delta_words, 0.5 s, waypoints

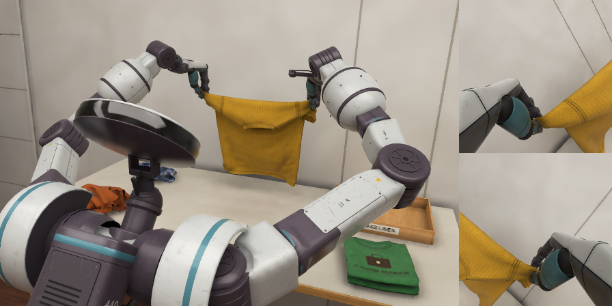R 302 259 1459, 7 91 41, 14 -42 90, 0, tips 23 48 154, 31 69 155, 6 62 155. L -96 258 1636, 27 90 34, -56 43 -71, 0, tips 22 -43 154, 31 -63 155, 6 -62 155. Base. Camera 1487, 1 30 96, 100 -3 0

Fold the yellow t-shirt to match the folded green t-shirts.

R right 2 down 4 away 4 tipaway 0t501522491i499485494m500494497 L right 2 down 4 away 4 tipaway 0t502474491i497516494m500509496 B501500500
